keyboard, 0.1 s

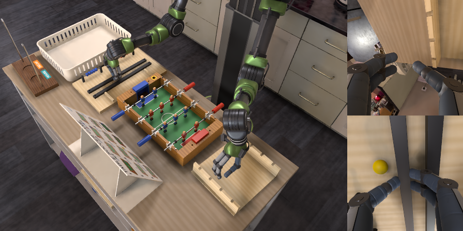R -312 1159 1195, 1 100 -2, 68 -2 -74, 12, tips 0 -15 144, 12 14 146, -12 14 146. L 194 1007 521, -36 81 -47, 84 50 22, 25, tips 0 21 145, 12 -21 147, -12 -21 146. Base. Camera 2056, 1 78 62, 100 -1 0

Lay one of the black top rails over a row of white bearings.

R> r11 s1 x12 thumb 0 -1 0
